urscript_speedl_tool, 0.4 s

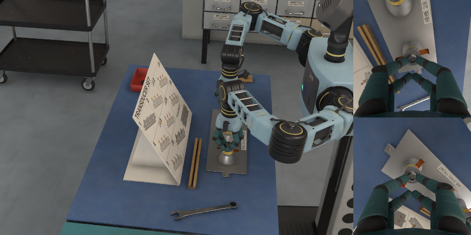R 212 1080 1613, 0 100 0, 55 -1 -84, 12, tips 18 -14 131, 19 15 131, -19 6 128, -19 -7 128. L 191 1080 1367, 0 100 0, 92 0 -38, 13, tips 19 15 131, 19 -14 130, -19 -6 128, -19 7 128. Base. Camera 1164, 1 58 82, 100 -2 0

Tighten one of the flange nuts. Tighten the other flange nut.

speedl(in_tool([0.000, -0.003, 0.000, 0.01, 0.01, 0.13]), a=5) # right
rq_move(255) # right
set_thumb([0.000, 0.000, 0.000]) # right
set_index([0.000, 0.000, 0.000]) # right
set_middle([0.000, 0.000, 0.000]) # right
set_ring([0.000, 0.000, 0.000]) # right
speedl(in_tool([-0.001, -0.003, 0.002, -0.01, 0.02, 0.12]), a=5) # left
rq_move(255) # left
set_thumb([0.000, 0.000, 0.000]) # left
set_index([0.000, 0.000, 0.000]) # left
set_middle([0.000, 0.000, 0.000]) # left
set_ring([0.000, 0.000, 0.000]) # left
set_base([0.000, 0.000, 0.000])
